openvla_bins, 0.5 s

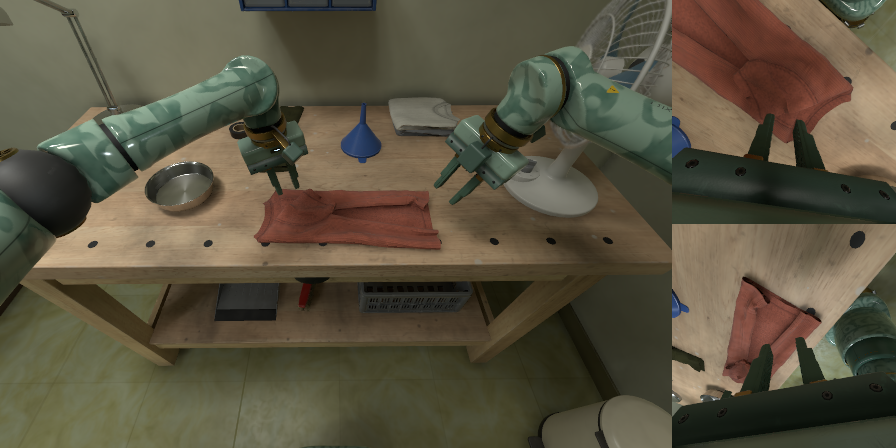R 207 -63 540, -29 54 79, 58 76 -30, 31. L -101 -80 606, 11 59 80, -91 38 -15, 26. Base. Head 0 50. Camera 1379, 0 -64 -77

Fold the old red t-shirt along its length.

128 128 128 128 128 128 71 92 139 98 129 128 128 68 128 128 128 128 128
